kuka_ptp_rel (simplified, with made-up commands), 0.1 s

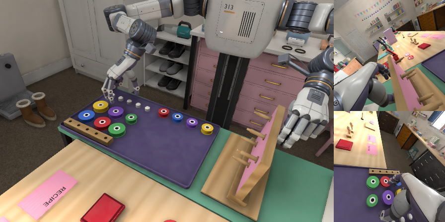R joints 65 57 -68 115 45 -89 93, 556 -271 104, 4 15 -99, 80 -60 -6, 78, tips 15 0 124, 24 93 126, 6 93 125, -10 40 66, -21 39 59. L joints 110 63 -119 119 40 -43 81, 587 237 162, 28 -16 -95, -96 4 -29, 46, tips 15 -16 124, 24 -77 125, 7 -77 125, -10 -40 66, -21 -39 59. Torso joints 645. Base. Camera 1086 122 535, -73 -31 -60, -43 90 6

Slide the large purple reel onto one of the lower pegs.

R: PTP_REL {A1 -0.47, A2 0.06, A3 -1.06, A4 -1.31, A5 -2.12, A6 0.01, A7 -1.32}
L: GRIP(46.1)
